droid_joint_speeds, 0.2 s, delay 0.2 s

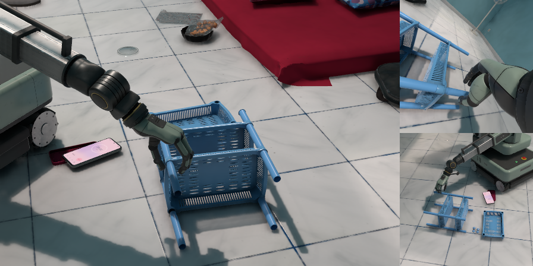R joints 92 76 136 122 21 -33 -35, 75 -768 185, -3 -16 -99, 32 -94 14, 36, tips 15 21 124, 21 72 126, 4 72 125, -13 73 122. Torso joints 23. Camera -938 -1420 989, 75 42 -51, 49 -87 -1

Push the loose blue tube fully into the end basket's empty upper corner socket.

[-0.17, 0.07, 0.024, 0.025, -1.07, -0.53, 1.88, 0.62, 0.000, 0.000, 0.000, 0.000, 0.000, 0.000, 0.000, 0.000, 0.000, 0.000, 0.000, 0.000, 0.000]
